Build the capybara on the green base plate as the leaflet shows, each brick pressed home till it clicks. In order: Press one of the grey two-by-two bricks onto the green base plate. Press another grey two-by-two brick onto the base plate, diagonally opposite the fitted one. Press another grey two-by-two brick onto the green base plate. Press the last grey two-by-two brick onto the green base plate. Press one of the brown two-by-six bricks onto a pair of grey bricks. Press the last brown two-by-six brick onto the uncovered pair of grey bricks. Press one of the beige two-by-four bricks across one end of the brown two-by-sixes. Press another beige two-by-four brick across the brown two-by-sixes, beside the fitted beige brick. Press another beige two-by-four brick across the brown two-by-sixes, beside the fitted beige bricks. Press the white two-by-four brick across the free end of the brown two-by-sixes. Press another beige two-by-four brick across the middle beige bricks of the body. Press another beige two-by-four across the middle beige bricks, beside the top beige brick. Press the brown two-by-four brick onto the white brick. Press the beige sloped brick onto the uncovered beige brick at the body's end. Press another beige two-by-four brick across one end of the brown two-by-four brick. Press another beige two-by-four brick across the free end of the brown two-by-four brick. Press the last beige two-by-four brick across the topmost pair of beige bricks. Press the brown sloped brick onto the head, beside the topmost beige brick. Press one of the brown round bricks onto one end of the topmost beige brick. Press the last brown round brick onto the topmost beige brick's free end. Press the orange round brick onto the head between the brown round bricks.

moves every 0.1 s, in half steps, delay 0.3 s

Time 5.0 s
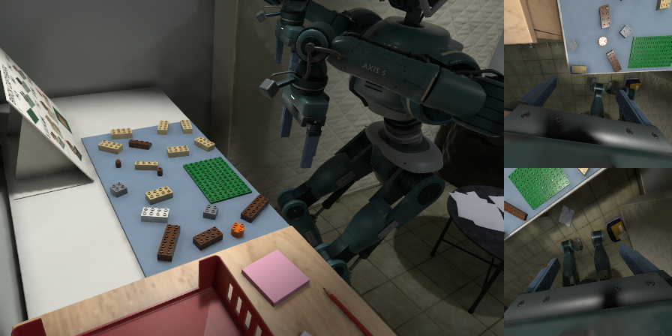C533 R535591522500600499473501596110e525549596 L535598417501600500472500596110e605554394

hold
B504501503
B515502512
B529505524
B542507535
B551509542
B557510547
B559511548
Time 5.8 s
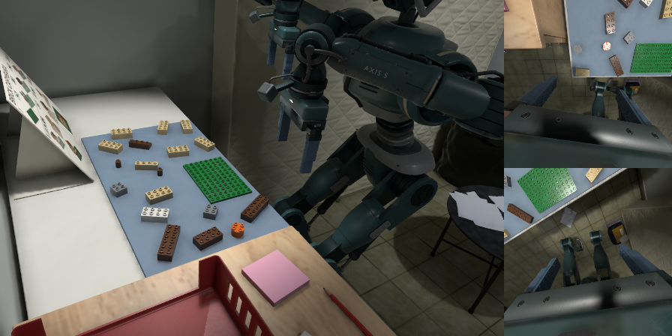C533 R528591515500600499468501595110e517549590 L532598410500600500468500595110e604554391

B557511547
B550510542
B540507534
B527505523
B513502511
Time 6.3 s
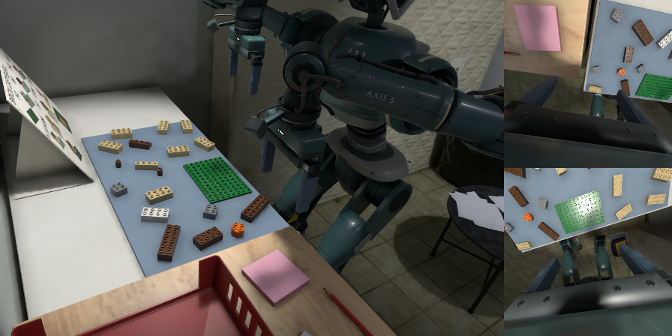C533 R504591483501600499452501588110e481549557 L526598380501600500452500588110e600554375

hold
hold
hold
hold
hold
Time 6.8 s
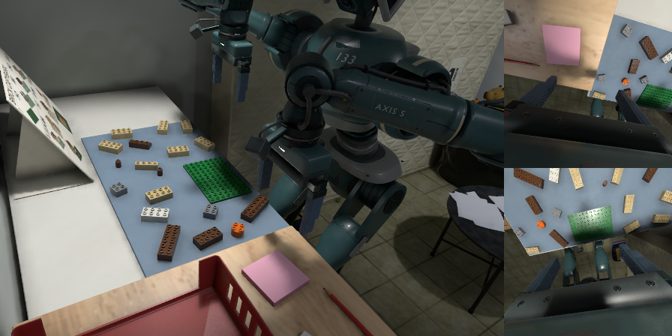C533 R497591472501600499447501585110e467549540 L526598371501600500447500585110e600554368

hold
R499506488500508500460 L488494501500504500460
R497516474500516500460 L474490503500506500460
R494536457500524500460 L448494505500508500460
R493554442500528500460 L423502509500512500460
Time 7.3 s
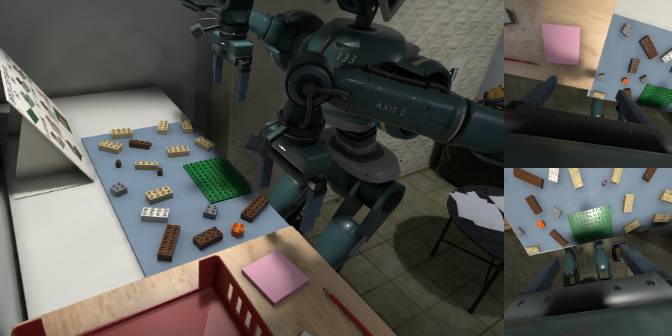C533 R498591472501600499448501585110e467549541 L526598371501600500447500585110e600554368

R491576431500530500460 L399514513500514500460
R491592423500532500465 L384528515500512500461
R491600423498532501500 L383548513500512500500e390510535
R491604423498530501500 L393568513498512501500e400522538
R493606429498530501500e512546435 L413588510498512501500e419538533
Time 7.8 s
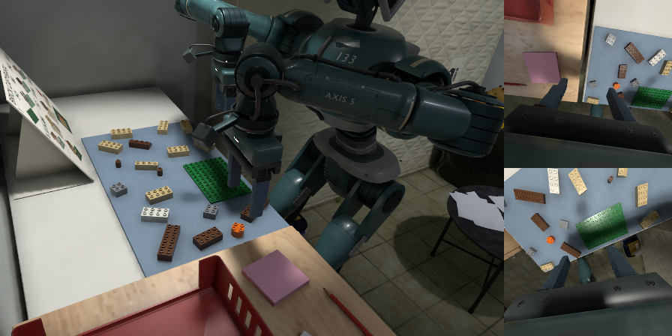C533 R496605457501600500470500595065e467553529 L506599373501600501456500590069e583552371

R493610437498530501500e514550440 L434604506500512503500e437552524
R495610451498532501500 L454618503500512503500e454560516
R496606465498530501500 L468624502498512501500e466560514
R498590481498526501500 L482622499498512501500
R499568493497520500500 L490612500500512503500
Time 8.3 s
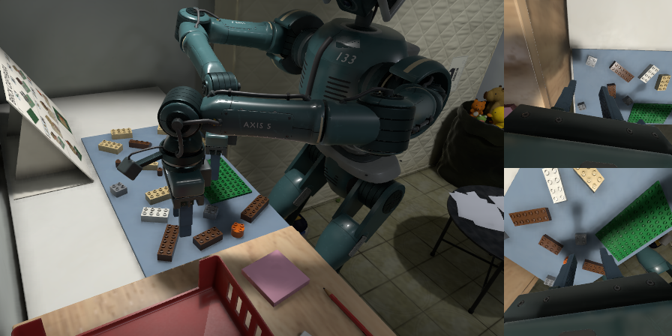C533 R494631440500600500496500600044e469566511 L484618376501600500465500594043e558560380

R500542497 L496592498498510501500
R500520500500504500500 L497568500500508500500
R498506501 L500540500
L500520500
R500500500 L500506500
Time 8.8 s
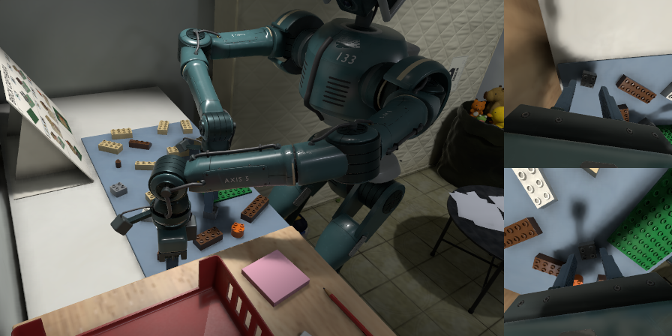C533 R493652435500600499517501599044e471578505 L479648376501600500476500597043e552576383

hold
L500500500
hold
hold
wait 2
R500514500
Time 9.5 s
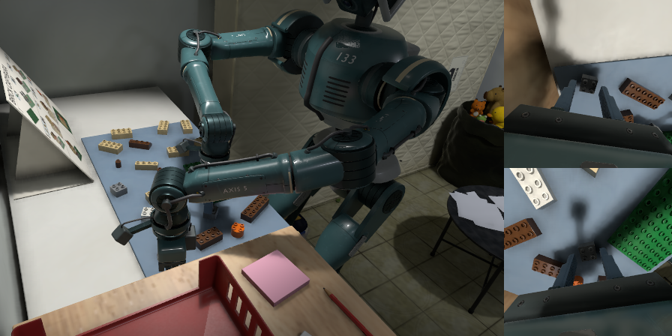C533 R493653435500600499517501599044e472578505 L479654376501600500477500597043e551580384

R500528500
R500530500
R500522500
R500514500
hold
hold
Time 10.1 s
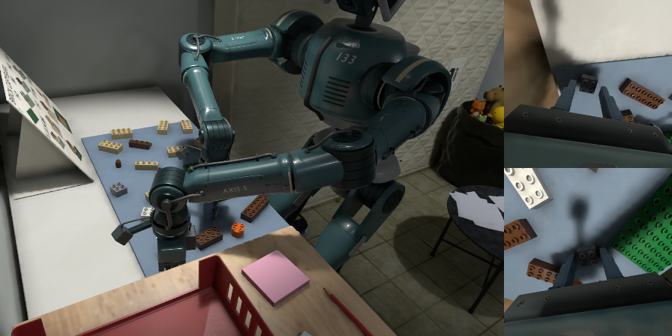C533 R493658435500600499517501599044e472581504 L479654376501600500477500597043e551580384

hold
R500498500500500500460
R500500500500500500460
R500500500500500500460
hold
hold
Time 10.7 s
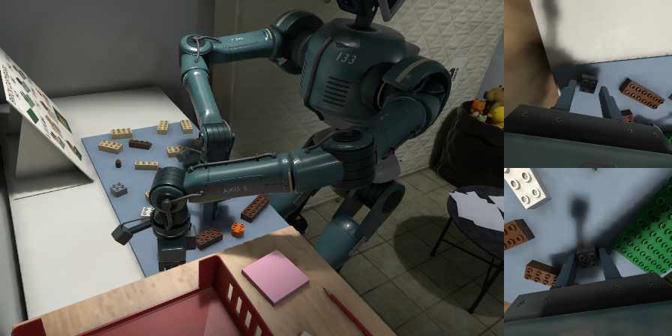C533 R493659435500600499517501599036e472582504 L479654376501600500477500597043e551580384

hold
R500492500500502500500
R500480500500506500500
R500466516500516500500
R501456543500530500500
R500458568500536500500
R503472584500538500500
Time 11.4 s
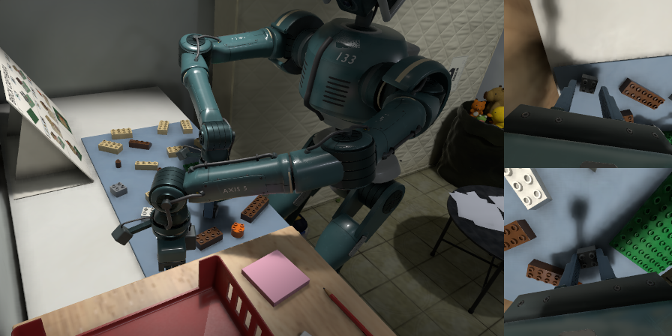C533 R493657435500600499519501598030e472581504 L479654376501600500477500597043e551580384

R503484592502540499500
R503490594502540499500
R501492596500538500500e484482584
R503496597500538500500
R503500594502538499500
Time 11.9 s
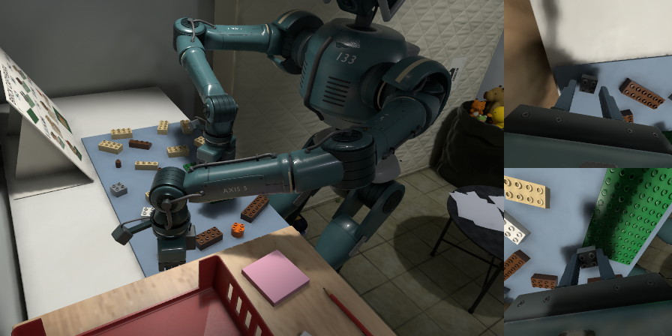C533 R493649453500600499549501587030e465574521 L479654376501600500477500597043e551580384

R501504596502538499500
R501506583502536499500
R503510562500530500500
R503516536500518500500
R501516514502508499500
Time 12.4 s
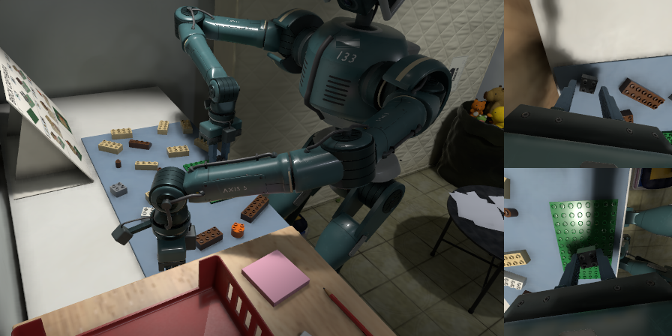C533 R494648479500600499577501564030e463572545 L479654376501600500477500597043e551579384

R500512503
hold
hold
hold
hold
